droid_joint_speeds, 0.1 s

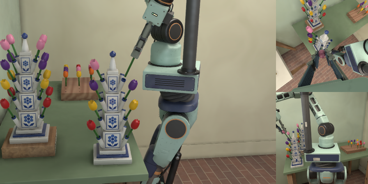R joints -49 30 67 97 -42 97 122, 78 401 423, 42 -22 -88, -2 -97 24, 24. Torso joints 425. Base. Camera -146 1579 643, 17 -94 -29, -98 -19 3

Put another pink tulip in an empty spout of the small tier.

[0.09, -0.02, -0.01, 0.18, -0.01, -0.16, 0.02, 0.99, 0.000, 0.000, 0.000, 0.00]
